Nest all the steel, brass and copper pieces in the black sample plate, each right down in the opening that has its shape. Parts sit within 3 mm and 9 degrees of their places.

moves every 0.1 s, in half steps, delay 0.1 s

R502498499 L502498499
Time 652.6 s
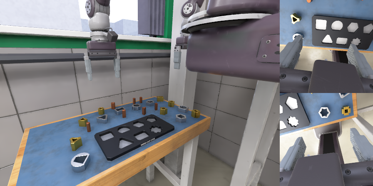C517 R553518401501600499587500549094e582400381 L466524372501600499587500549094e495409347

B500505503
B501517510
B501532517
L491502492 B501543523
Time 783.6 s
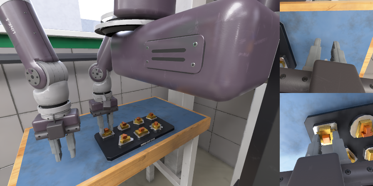C517 R466575361501600500583499556026e506461363 L448570324501600500408501460024e434445328

R504500501
R504496501
R504478499
R504454501
R516430510500502500500
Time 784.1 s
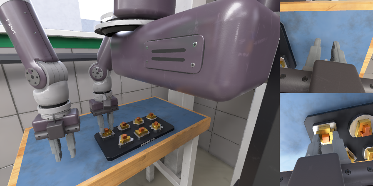C517 R467573361501600500583499556026e507459363 L448570324501600500408501460024e434445328

R530418520499504498534
R551430534499510498500e540430520
R570452546500514500500
R581474553500518500500
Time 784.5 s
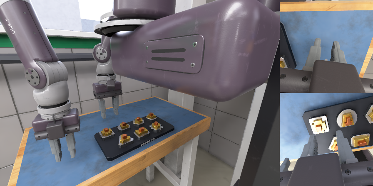C517 R472558365501600500585499553056e513444365 L448570324501600500408501460024e434445328

R584490557499520498500
R587498560499522498500
R587500560501524497500
R588500557501526497500
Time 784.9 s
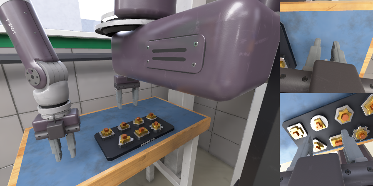C517 R492555379500600499592500539060e523434376 L448570324501600500408501460024e434445328

R588500557501528497500
R584500557502530499500
R576502551502530499500
R559504538499522498500
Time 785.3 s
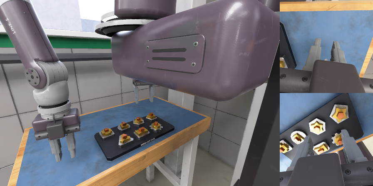C517 R509555391500600499598500518060e531431384 L448570324501600500408501460024e434445328

R537504522499514498500
R518502511502508499500
hold
hold
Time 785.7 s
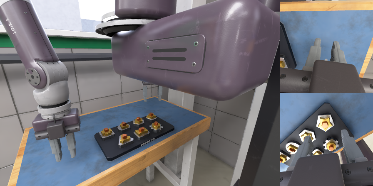C517 R515556396501600499600499509060e533431387 L448570324501600500408501460024e434445328

hold
hold
hold
hold
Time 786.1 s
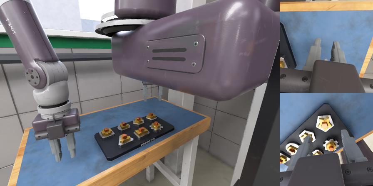C517 R515556396501600499600499509060e533431387 L448570324501600500408501460024e434445328

hold
hold
hold
hold
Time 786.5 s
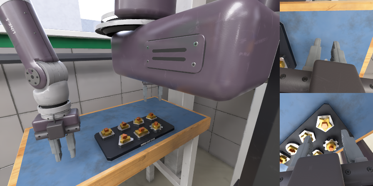C517 R515556396501600499600499509060e533431387 L448570324501600500408501460024e434445328

hold
hold
hold
hold
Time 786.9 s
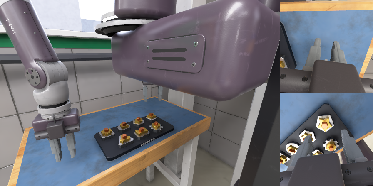C517 R515556396501600499600499509060e533431387 L448570324501600500408501460024e434445328

done
